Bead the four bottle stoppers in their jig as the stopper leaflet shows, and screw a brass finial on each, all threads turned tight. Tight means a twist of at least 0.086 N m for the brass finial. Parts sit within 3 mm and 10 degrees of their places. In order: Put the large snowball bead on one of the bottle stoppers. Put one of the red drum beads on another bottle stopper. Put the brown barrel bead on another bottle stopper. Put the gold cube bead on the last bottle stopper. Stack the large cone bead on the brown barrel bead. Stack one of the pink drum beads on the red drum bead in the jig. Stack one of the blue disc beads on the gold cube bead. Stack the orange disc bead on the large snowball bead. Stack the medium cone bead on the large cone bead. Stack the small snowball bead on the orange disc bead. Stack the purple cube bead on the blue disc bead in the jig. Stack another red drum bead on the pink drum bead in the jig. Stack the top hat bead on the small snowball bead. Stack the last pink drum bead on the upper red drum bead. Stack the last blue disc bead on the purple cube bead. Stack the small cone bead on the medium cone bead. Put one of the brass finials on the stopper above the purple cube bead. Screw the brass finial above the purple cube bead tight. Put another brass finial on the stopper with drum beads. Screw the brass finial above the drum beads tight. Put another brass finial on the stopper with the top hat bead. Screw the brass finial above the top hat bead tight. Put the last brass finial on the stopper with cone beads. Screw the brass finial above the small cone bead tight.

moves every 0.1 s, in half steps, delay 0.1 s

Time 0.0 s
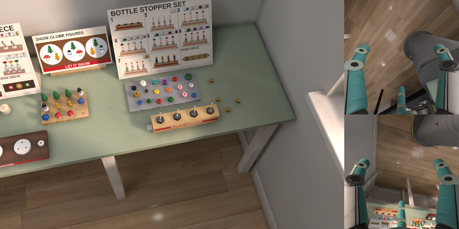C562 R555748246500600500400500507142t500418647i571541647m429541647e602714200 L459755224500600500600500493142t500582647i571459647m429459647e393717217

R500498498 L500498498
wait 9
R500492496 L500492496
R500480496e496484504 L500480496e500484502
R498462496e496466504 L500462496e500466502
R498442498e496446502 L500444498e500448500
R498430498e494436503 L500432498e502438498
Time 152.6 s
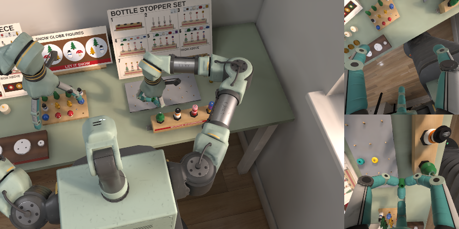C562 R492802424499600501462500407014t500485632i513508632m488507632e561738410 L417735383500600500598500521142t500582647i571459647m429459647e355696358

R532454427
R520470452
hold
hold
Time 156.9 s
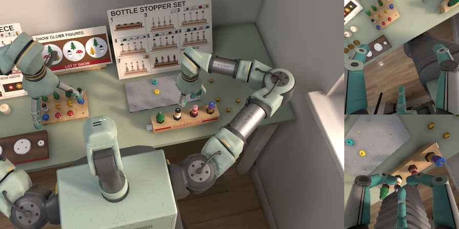C562 R526794424500600500562500422023t500480632i517509633m483510632e587727393 L417735383500600500598500521142t500582647i571459647m429459647e355696358

R573510534500372500500
R567512530502370500500
R565514529502370500500
R565518531502376500500
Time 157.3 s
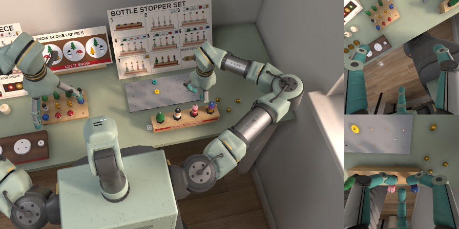C562 R538797430500600500598500481023t500480632i517509633m483510632e592727388 L417735383500600500598500521142t500582647i571459647m429459647e355696358

R573528532500400500500
R582544537500428500500e507506491
R582568537500460500500e506520495
R575586536502480498500
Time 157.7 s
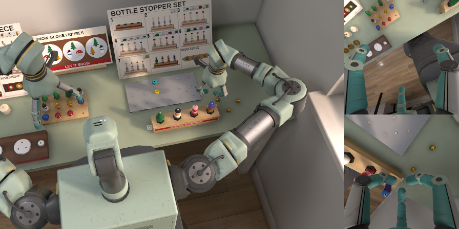C562 R550802436499600499594501534023t500480632i517509633m483510632e595727384 L417735383500600500598500521142t500582647i571459647m429459647e355696358

R554594523
R535586513
R514558505
hold
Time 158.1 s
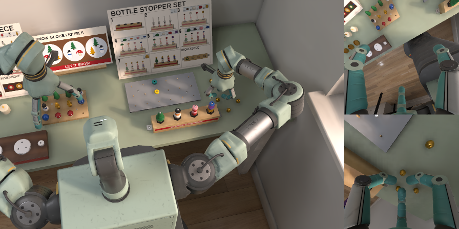C562 R559817441500600499592500539023t500480632i517509633m483510632e595732385 L417735383500600500598500521142t500582647i571459647m429459647e355696358

hold
hold
hold
hold
R500516498
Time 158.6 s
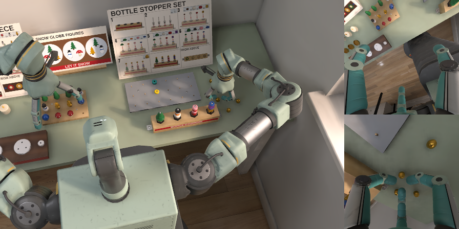C562 R559819441500600500592500539023t500480632i517509633m483510632e594734386 L417735383500600500598500521142t500582647i571459647m429459647e355696358

R502534498
R502548498
R500550498
R498534498
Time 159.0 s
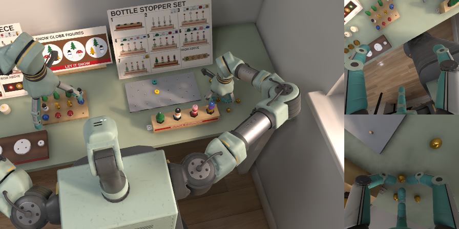C562 R559825441500600500592500539023t500480632i517509633m483510632e594736386 L417735383500600500598500521142t500582647i571459647m429459647e355696358

hold
hold
Rt500504500i496498500m503498500
Rt500505500m504497500
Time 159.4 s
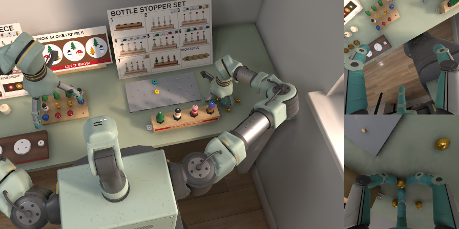C562 R559829441500600500592500539023t500480632i517509633m483510632e593738387 L417735383500600500598500521142t500582647i571459647m429459647e355696358

Ri495498500
Rt500504500i495498500m504497500
Rt500499500i499499499m501499499
R500498496t500501498i497498497m504498497
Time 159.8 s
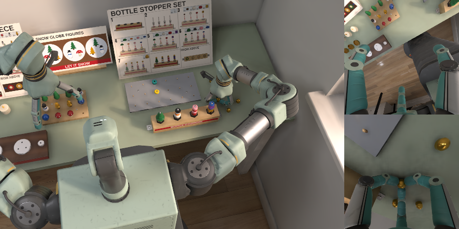C562 R559829441500600500592500539014t500485633i513508634m486508633e593738387 L417735383500600500598500521142t500582647i571459647m429459647e355696358

Rt500504497i494496495m506497495
Rt500505497i493496495m507497496
hold
Rm506497497
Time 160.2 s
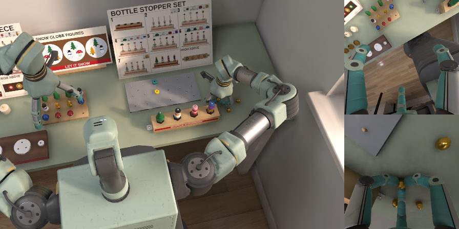C562 R559829441500600500592500539013t500485632i512507632m487507632e593738387 L417735383500600500598500521142t500582647i571459647m429459647e355696358

hold
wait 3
R498494498
hold
hold
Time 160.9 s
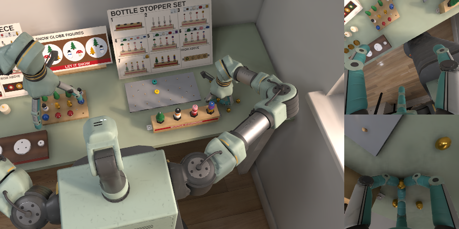C562 R559829441500600500592500539013t500485632i512507632m487507632e593738387 L417735383500600500598500521142t500582647i571459647m429459647e355696358

hold
hold
R498480498
R498460498500500502500
R498428496
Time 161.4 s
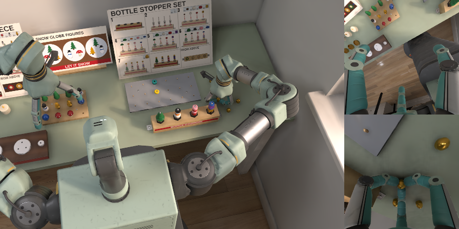C562 R559828441500600500592500539013t500485632i512507632m487507632e593738387 L417735383500600500598500521142t500582647i571459647m429459647e355696358

R495404490
R488384481
R483378471500494500500m505496496
R479396464500466498500 L498498496
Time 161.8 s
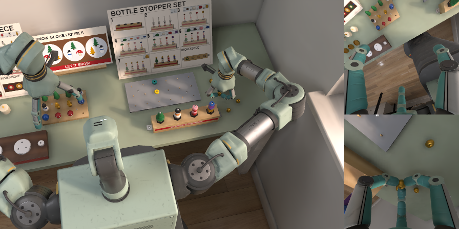C562 R558813440499600500592501539013t500485632i512507632m487507632e596733384 L417735383500600500598500521142t500582647i571459647m429459647e355696358

R476420460500430498500e509460483
R476446458500400498500e507472487
R474458456498384500500e505474490
R472464450498376500500
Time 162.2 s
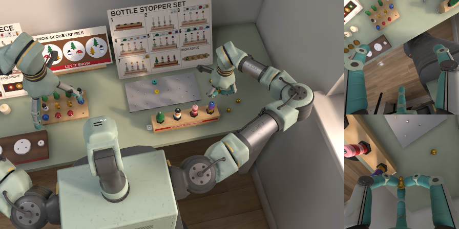C562 R555800434500600501571500570013t500485632i512507632m487507631e598727380 L417735383500600500598500521142t500582647i571459647m429459647e355696358

R467466443498376500500i495497497
R465468439500380500500
R467470443500392500500
R476478458500424500500
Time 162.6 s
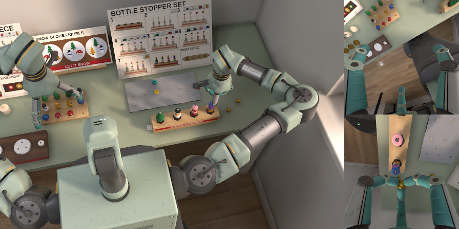C562 R550795425500600500511500599013t500485632i512507632m487507631e600724377 L417735383500600500598500521142t500582647i571459647m429459647e355696358

R488488477500458500500
R495494490
hold
hold
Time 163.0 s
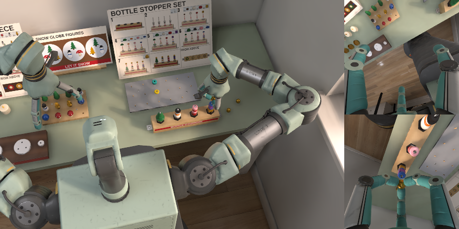C562 R548794421500600500486500599013t500485632i512507632m487507631e601724375 L417735383500600500598500521142t500582647i571459647m429459647e355696358

hold
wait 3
R498512498
R498526498
R498532496
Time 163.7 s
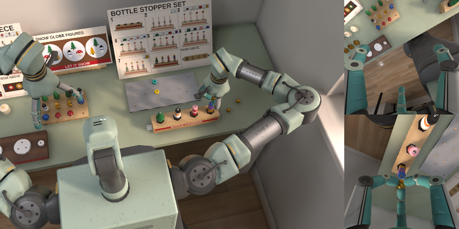C562 R548794421500600500486500599013t500485632i512507632m487507631e601724375 L417735383500600500598500521142t500582647i571459647m429459647e355696358

R500528496
R500520498
R500514498
R498508498
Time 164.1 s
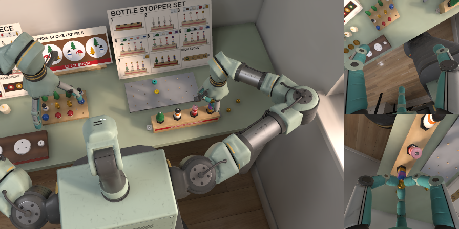C562 R548799421500600500486500599013t500485632i512507632m487507631e601726376 L417735383500600500598500521142t500582647i571459647m429459647e355696358

hold
hold
hold
hold
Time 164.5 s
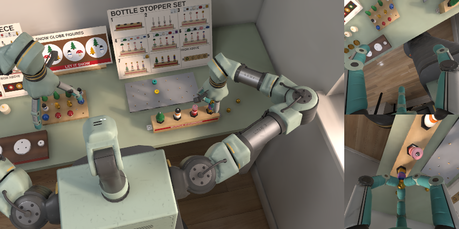C562 R548800421500600500486500599013t500485631i512507632m487507631e600726376 L417735383500600500598500521142t500582647i571459647m429459647e355696358

hold
R500498498500546500500t500505497i494496496m507496497
R498498498500592500500m507496496
R498498498500632500500e495502506
R498498498500646500500t500505497i493496496
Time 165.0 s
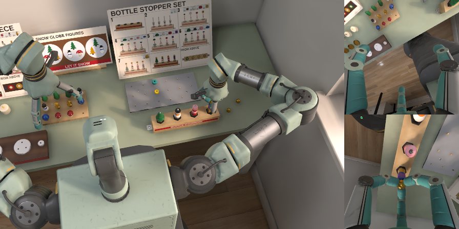C562 R548800421500600500514500599012t500485631i512506632m487507631e601727376 L417735383500600500598500521142t500582647i571459647m429459647e355696358

R498496500500650500500
R500496500500652500500
R500498500500652500500
R500498500500652500500
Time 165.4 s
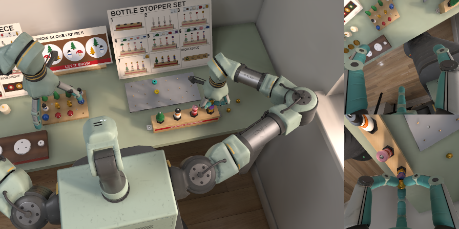C562 R548800422500600500582500557012t500485631i512506632m488507631e601727376 L417735383500600500598500521142t500582647i571459647m429459647e355696358

R500498500500652500500
R500498500500652500500
R500498498500652500500
R500496498500652500500e496504504
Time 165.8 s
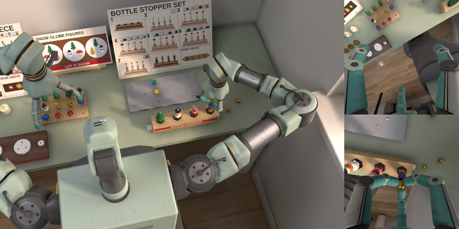C562 R548800422499600500597501476012t500485631i512506632m488507631e601730376 L417735383500600500598500521142t500582647i571459647m429459647e355696358

R502496498500652500500
R502498498500652500500
R502496498500652500500
R500498496500652500500
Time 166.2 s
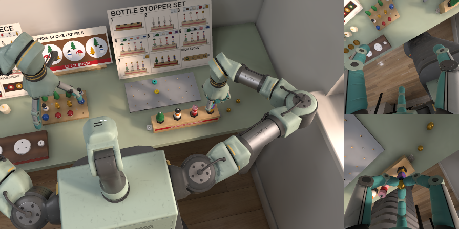C562 R548800422500600500547500411012t500485631i512506632m488507631e601731376 L417735383500600500598500521142t500582647i571459647m429459647e355697358

R500498496500652500500
R500498496500652500500
R500496496500652500500e498502502
R500496496500652500500
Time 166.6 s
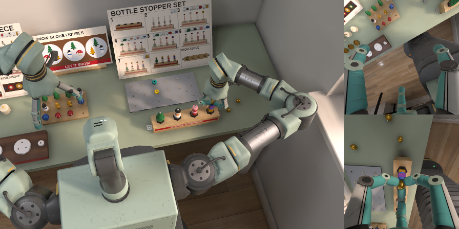C562 R549801422500600500465500406012t500485631i512506632m488507631e602733375 L417735383500600500598500521142t500582647i571459647m429459647e355697358

R497498494500652500500
R497498494500652500500i492497495m506494496
R497498494500652500500
R498496496500652500500
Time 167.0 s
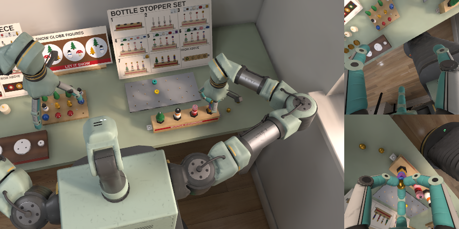C562 R549801421500600500407500464012t500485631i512506632m487507632e602734375 L417735383500600500598500521142t500582647i571459647m429459647e355696358

R498496496500652500500
R496496498500648500500
R496498498500628500500
R498498498500602500500e497500508
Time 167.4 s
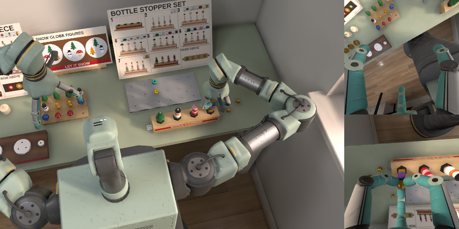C562 R548801421500600500411500545012t500485631i512506632m487507632e602736375 L417735383500600500598500521142t500582647i571459647m429459647e355696358

R498496498500582500500
R498496496500572500500i494497496
R498496498500552500500t500502499i497498498m503498498e496516502
R500492500500520500500t500499500i499500500m501500500
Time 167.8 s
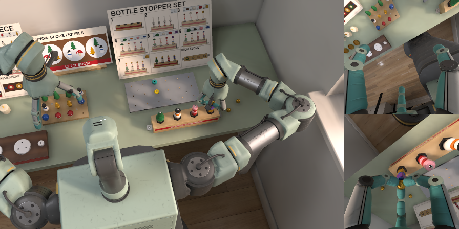C562 R548801421500600500442500581012t500485631i512506632m487507632e601736376 L417735383500600500598500521142t500582647i571459647m429459647e355696358

R500492500500470500500t500499500i501501500m499501500
R500492500500418500500t500498500i502502500m498501500
R498494498500380500500
R498496498500360500500
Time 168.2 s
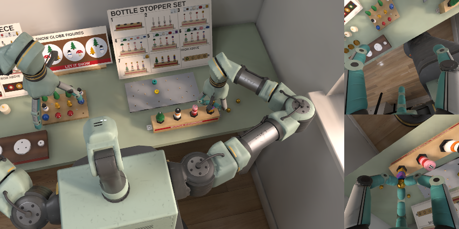C562 R548800421500600500428500569017t500483632i514508632m485508632e601738376 L417735383500600500598500521142t500582647i571459647m429459647e355697358

R498496498500352500500
R498498498500350500500
R500496498500350500500
R500498498500350500500e500486504
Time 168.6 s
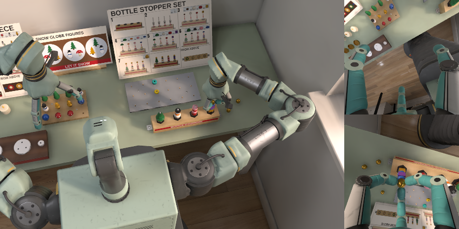C562 R548800422500600500400500495018t500482632i514508632m485508632e601737376 L417735383500600500598500521142t500582647i571459647m429459647e355697358

R500496498500350500500
R498496498502350500500
R498498496500350500500
R498498496500350500500
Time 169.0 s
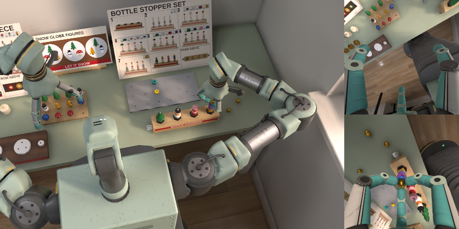C562 R548800422500600500445500417018t500482632i514508632m485508632e601735376 L417735383500600500598500521142t500582647i571459647m429459647e355696358

R500496498500350500500
R500496498500350500500
R500496498500350500500
R498498498500350500500e496486502
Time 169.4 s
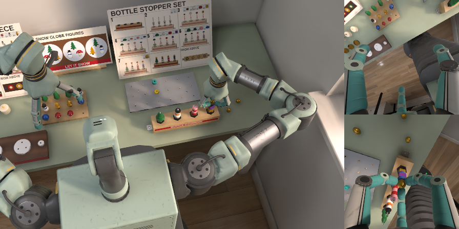C562 R548800422500600500514500401018t500482632i514508632m485508632e601734376 L417735383500600500598500521142t500582647i571459647m429459647e355696358

R498498498500350500500
R498496498500350502500
R498496496500350500500
R500496498500350500500
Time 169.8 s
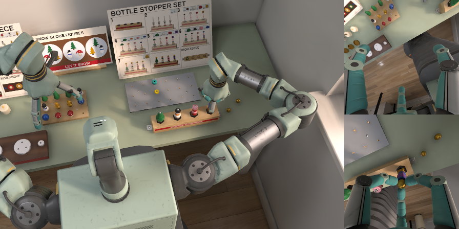C562 R548800422500600500583500444018t500482632i514508632m484508632e601732376 L417735383500600500598500521142t500582647i571459647m429459647e355697358

R500498498500350500500
R498496498500350502500i501500500
R498496498500350502500i502501500m499501500e496486504
R498496496500350500500
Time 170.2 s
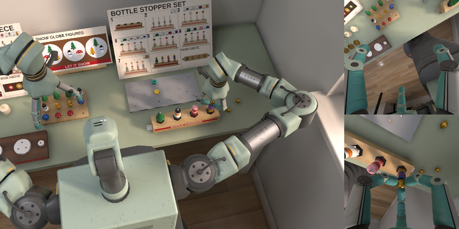C562 R548800422500600499597501524019t500482632i515508632m484508632e601731376 L417735383500600500598500521142t500582647i571459647m429459647e355696358

R500496498502350500500
R498498498502350500500t500499500
R498498498500350500500t500499501
R498498496500350500500t500500501m501500500
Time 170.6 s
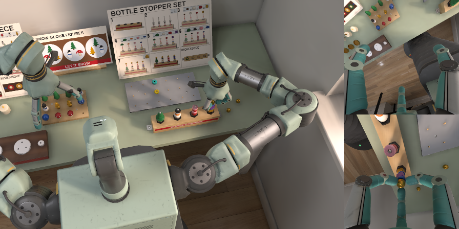C562 R548800422500600500548500588021t500482632i516509632m484509632e601729376 L417735383500600500598500521142t500582647i571459647m429459647e355696358

R498496498500380500500t500504501i496498501m504498501
R500496498500424500500t500505500m504498500
Rt500505500i496498500m504498500
Rt500500499i499499499m501500499
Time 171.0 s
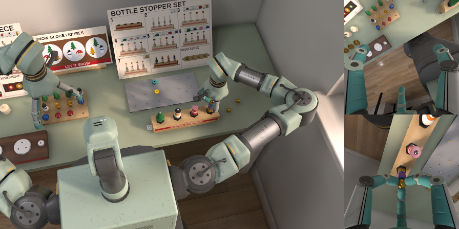C562 R548800422500600500487500599015t500485633i514508633m486508633e601728376 L417735383500600500598500521142t500582647i571459647m429459647e355696358

Rt500502498i496497497m505498497
Rt500504496i493495494m508496494
Rt500507496i491494493m510494493
Rt500505497i493496495m508496495
